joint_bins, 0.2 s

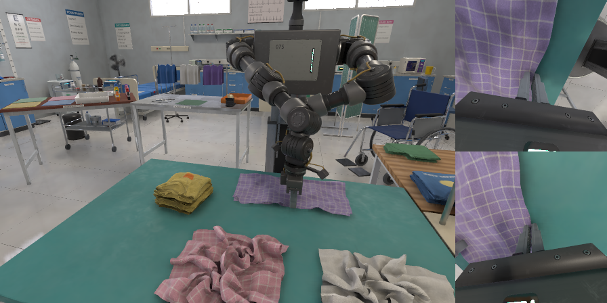R joints 75 -21 -125 24 -63 23 59, 583 22 796, -5 4 -100, 100 -7 -5, 5. L joints 77 2 -115 98 -65 -18 91, 406 28 793, 3 -3 -100, -100 7 -4, 8. Torso joints 785. Base. Camera 1341 -49 1277, -91 -19 -37, -20 98 0

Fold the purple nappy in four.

128 128 128 128 128 128 128 17 128 128 128 128 128 128 128 1 128 128 128 128
